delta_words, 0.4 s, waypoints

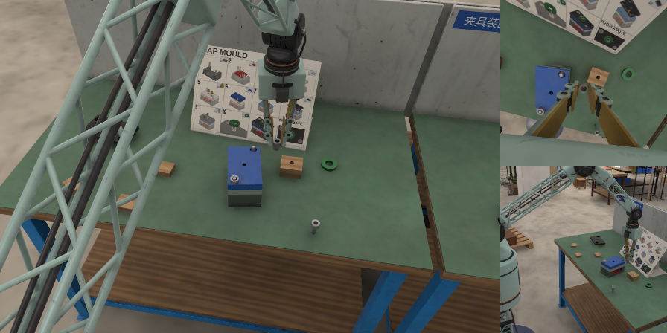R 98 779 889, 3 100 0, 100 -3 3, 25. Base. Camera 943, 2 71 70, 100 -2 0

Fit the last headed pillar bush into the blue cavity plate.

R left 61 up 5 away 16 tipleft 1 close 5 B500500500
